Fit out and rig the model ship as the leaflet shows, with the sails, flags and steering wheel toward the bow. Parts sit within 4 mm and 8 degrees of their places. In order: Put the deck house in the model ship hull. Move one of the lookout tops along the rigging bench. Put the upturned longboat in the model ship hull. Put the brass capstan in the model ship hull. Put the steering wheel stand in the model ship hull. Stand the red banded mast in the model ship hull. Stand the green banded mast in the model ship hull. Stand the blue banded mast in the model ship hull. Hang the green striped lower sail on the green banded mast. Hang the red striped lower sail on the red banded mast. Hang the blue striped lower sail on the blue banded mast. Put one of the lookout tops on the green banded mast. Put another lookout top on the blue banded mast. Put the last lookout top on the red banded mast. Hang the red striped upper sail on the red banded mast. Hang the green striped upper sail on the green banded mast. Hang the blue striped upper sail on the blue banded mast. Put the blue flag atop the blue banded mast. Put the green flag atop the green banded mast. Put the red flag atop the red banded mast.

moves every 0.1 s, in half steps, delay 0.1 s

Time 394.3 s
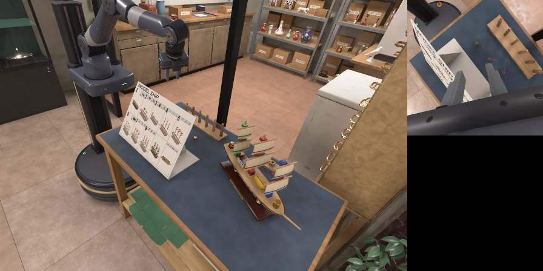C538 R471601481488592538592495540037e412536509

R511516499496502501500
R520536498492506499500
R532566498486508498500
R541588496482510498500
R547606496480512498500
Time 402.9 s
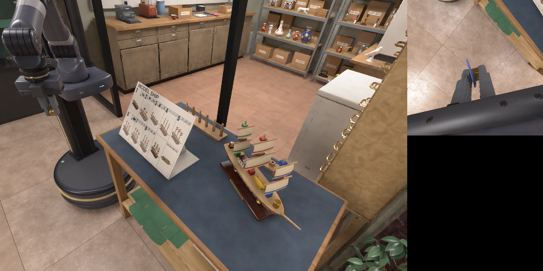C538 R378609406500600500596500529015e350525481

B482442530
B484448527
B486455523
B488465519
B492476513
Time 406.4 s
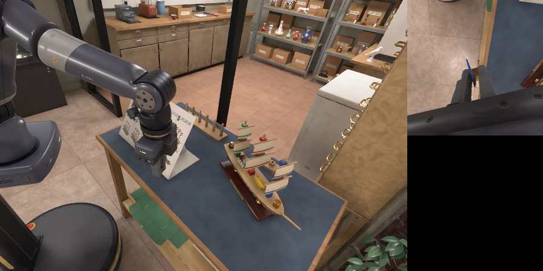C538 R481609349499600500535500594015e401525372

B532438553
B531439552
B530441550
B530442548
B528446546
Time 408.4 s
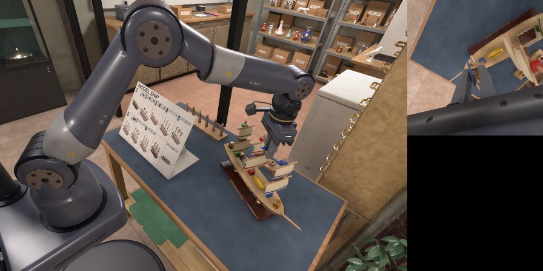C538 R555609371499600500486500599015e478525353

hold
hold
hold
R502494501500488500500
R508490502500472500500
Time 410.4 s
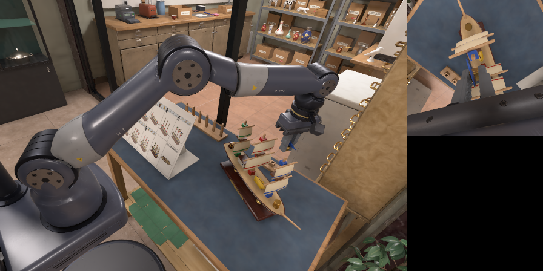C538 R572608378499600503407500464015e492540356

hold
hold
hold
R497502489
R498508479501500498500
R498510479
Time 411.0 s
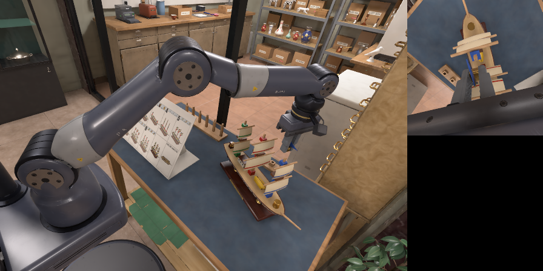C538 R572609378499600503408500460015e492540356

R499510485
R499510491
R497512497
R498512499
R498510499
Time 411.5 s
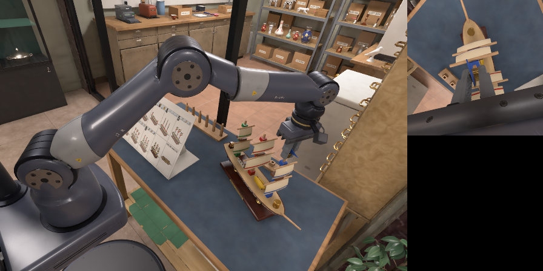C538 R572612374500600503408501460015e492540355

R498510499
R497510501
R496506507497500497500
R492502512493500496500
R492498512491500495500
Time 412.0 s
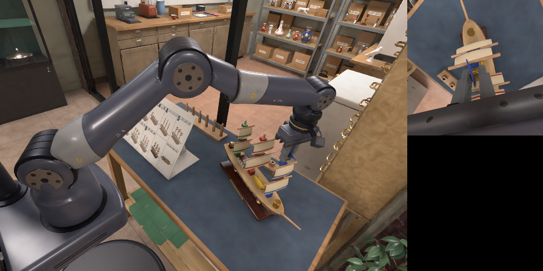C538 R572615375501600502408501460015e492540355

R493498508493500496500
hold
R498498499500500500500
R502496494503500503500
R503498490505500504500
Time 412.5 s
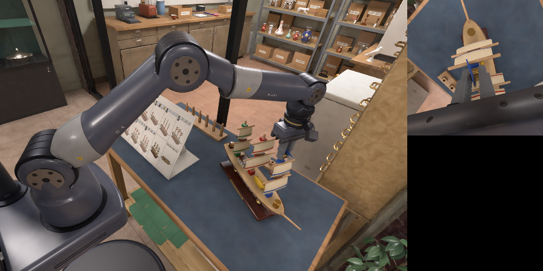C538 R571615377503600497408502460015e490539358

R501502490506500502500
R500506494
R499504497
hold
hold
R498502499500500500516
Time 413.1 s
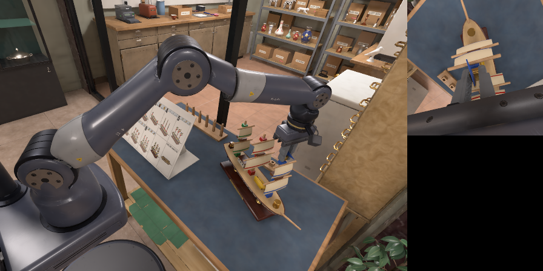C538 R572616376501600501408502460015e492540356

hold
hold
hold
R496486499
R498466499
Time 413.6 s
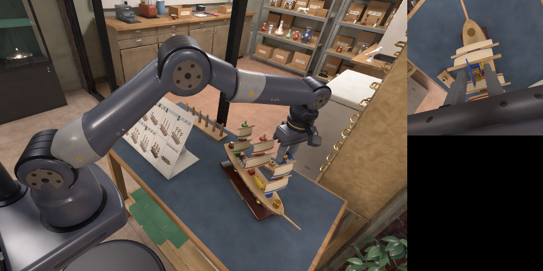C538 R572616376501600501408501460031e492540356

R498440499
R498418499
R498416499500500500506
R499434497
R499462497
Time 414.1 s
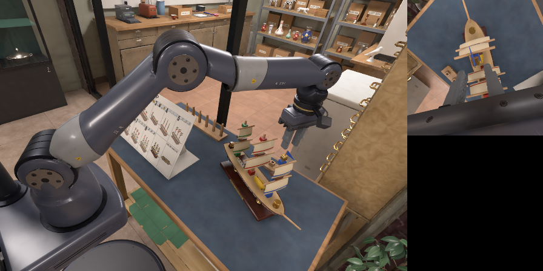C538 R572600376502600501408502460036e490537356

R498482499
hold
hold
hold
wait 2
B500502500
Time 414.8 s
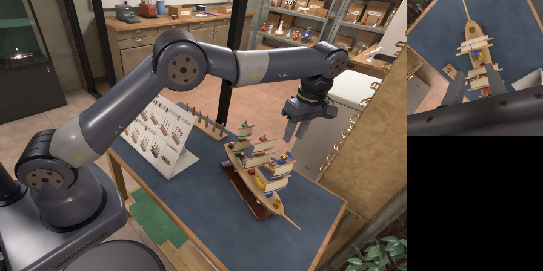C538 R572595376501600501408501460037e490537356

B499507500
R496498499 B497515500
B496524500
B495532500
B493540501
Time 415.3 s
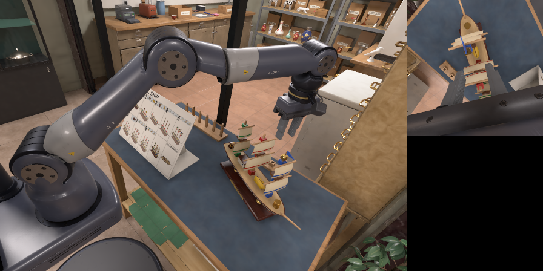C538 R565595380501600501408501460037e485537359

B492546501
B491551500
B491556500
B490561501
B489565501
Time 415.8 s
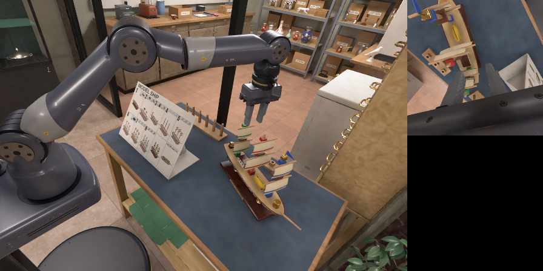C538 R543595397501600501408501460037e463537374

B488568500
B488569500
B488569501
B489570501
B489567500
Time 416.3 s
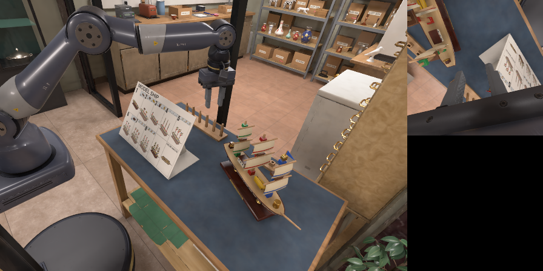C538 R511595419501600501409501460037e432537396

B489566500
B489563501
B490558501
B491552500
B492546500
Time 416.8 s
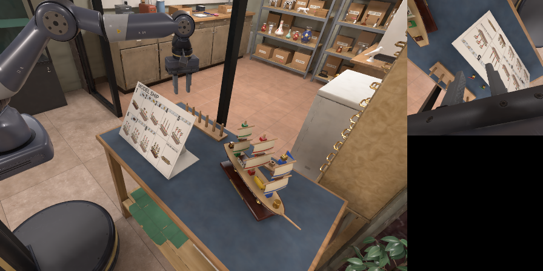C538 R483595439501600500409501459037e403537417

B493541500
B495534501
B496525501
B497517500
B498509500
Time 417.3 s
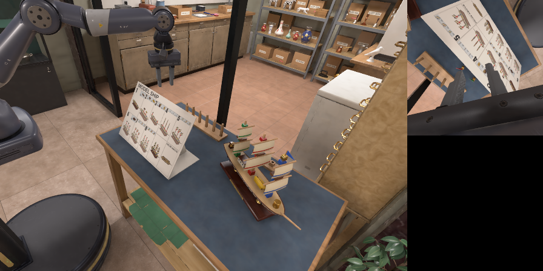C538 R467595450501600500409501459037e386537429

hold
hold
hold
hold
hold
R507498513499496496500
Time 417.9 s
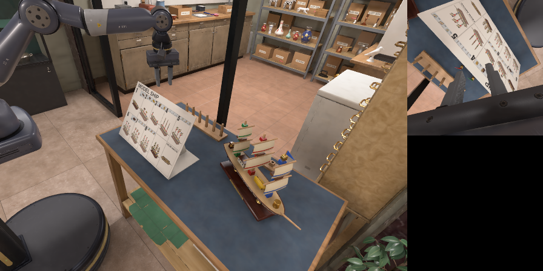C538 R466595451501600501409501459037e384537430

R518500531496492492500
R531514556492486487500
R540530573489482482500
R542546585486478477500
R540558592485474474500
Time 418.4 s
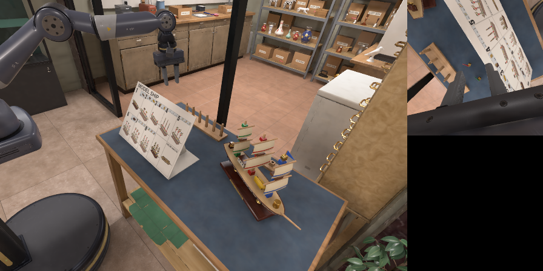C538 R474600464513599495415508449037e387544437

R531568594481472473500
R522574591479472472500
R509578585477474472500
R496584578477474474500
R483590572476474476500
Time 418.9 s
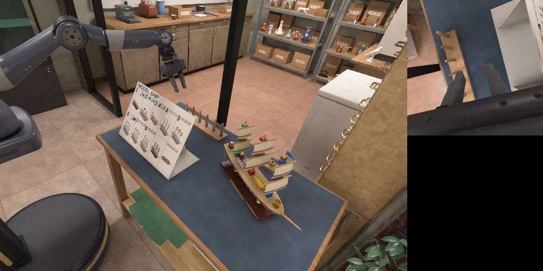C538 R480620488539591483433515427037e387555454

R473592565474476475500
R463594556474478477500
R456596547475480479500
R452596537478482483500
R452600531480486485500
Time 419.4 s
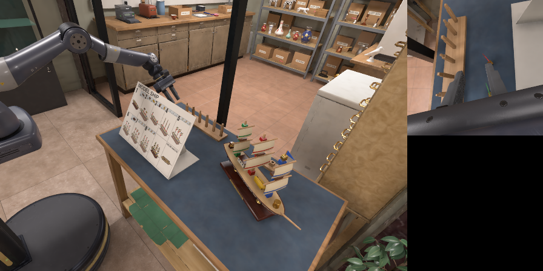C538 R472646504560575474453507412037e381564469

R460596521485490489500
R471584512490492493500
R482562505493496496500
R491542501
R496522499
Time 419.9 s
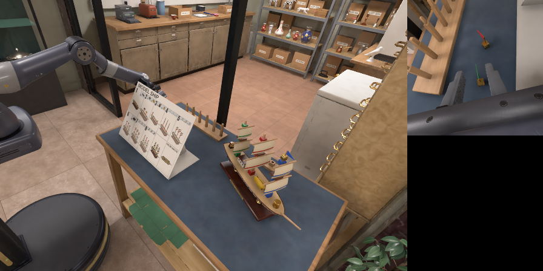C538 R464668509568567470460500408037e377578477

hold
hold
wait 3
R501496496
hold
hold
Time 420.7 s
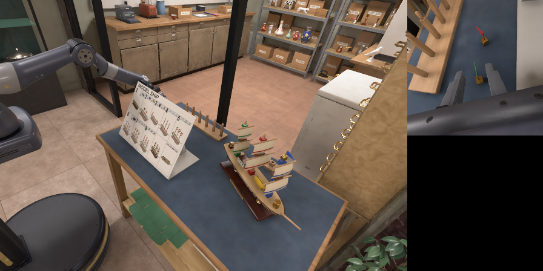C538 R464670509568567470460500408037e377580478

hold
R497516501500498500500
R495536503
R496548501
R498548499
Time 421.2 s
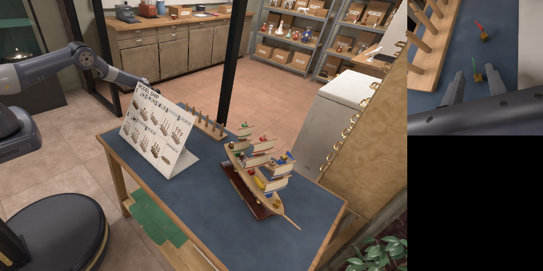C538 R463675510568567471461500408037e378584478

R499542497
R498528499
R498512499
hold
R501498498
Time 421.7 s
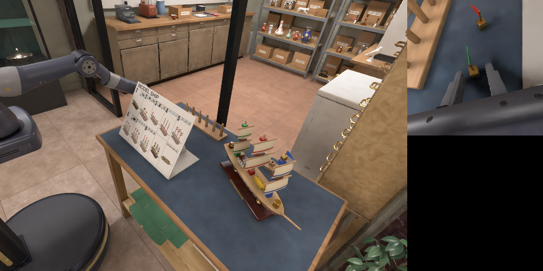C538 R463683510568567471461500408037e378592479

R501498498500500500463
hold
hold
hold
hold
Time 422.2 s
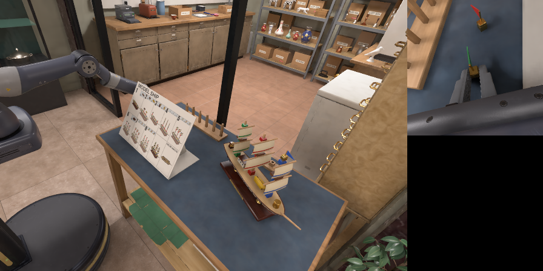C538 R463683510568567471461500408015e378592479

hold
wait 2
R501478498
R501454498
R503424499502502501500
R503402497502506501500
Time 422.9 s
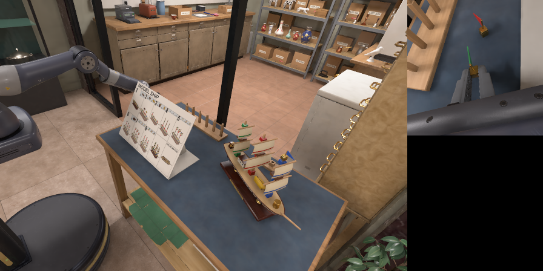C538 R463677510568567471461500408015e378588479

R508382496501510503500
R509376492501514503500
R507372485501520503500
R502372480501526503500
R491376470501530503500
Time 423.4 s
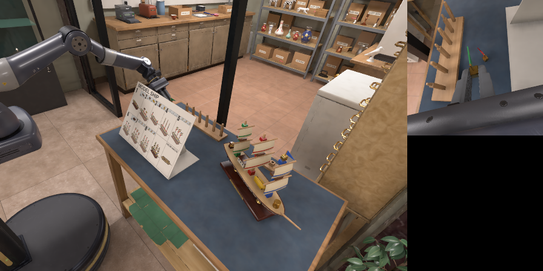C538 R465644508563569463449501414015e376568475

R478380457503532503500
R461390444501534503500
R445404434499536502500
R431420428499536502500
R420434422499534502500
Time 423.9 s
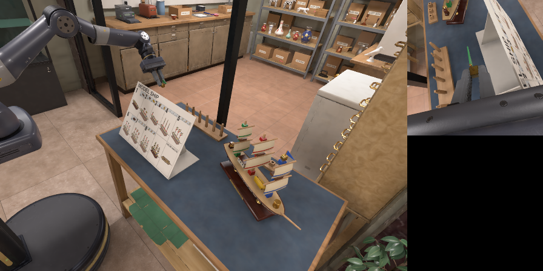C538 R455615494547571448425501434015e372551469

R413448418498530499500
R408462418496528499500
R413482424496526499500
R423500433498522499500
R446516453497514501500
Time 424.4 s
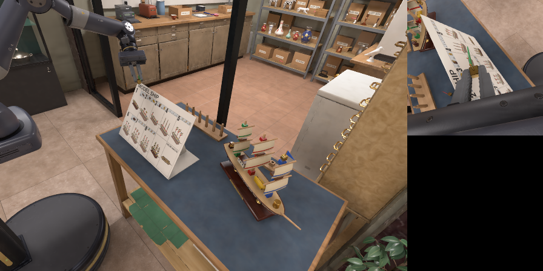C538 R432605473533570436411501455015e361530458

R471524474497508501500
R487518488
R495506494
hold
hold
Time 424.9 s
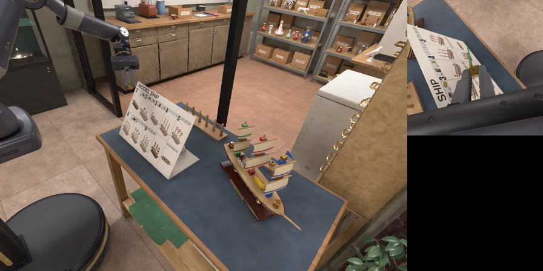C538 R426609468529569434408500460015e359527456

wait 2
B501495500
B503486500
B505476500
B507467500
B509458501
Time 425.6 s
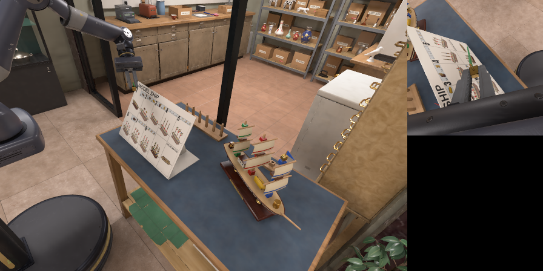C538 R433609464529569434409500460015e364527453

R501500498 B510450501
B511445500
B512439500
B514436501
B514435501
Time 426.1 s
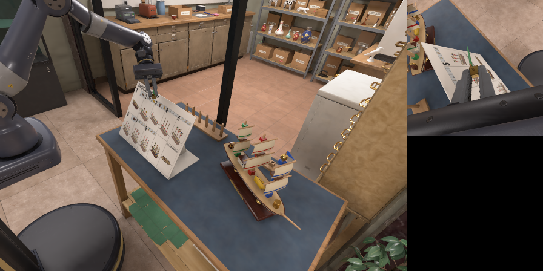C538 R458609448529569434409500459015e387527438

B514434501
B513434500
B513437500
B512441501
B511447501
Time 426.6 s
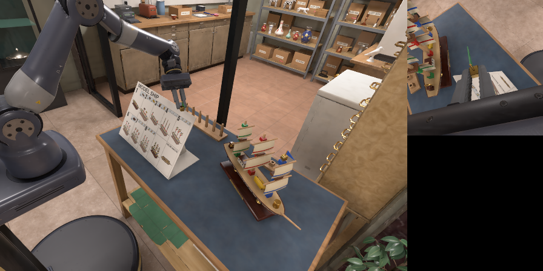C538 R488609429529569434409500459015e418527419

B510453500
B508461500
B506470500
B504479500
B503489500
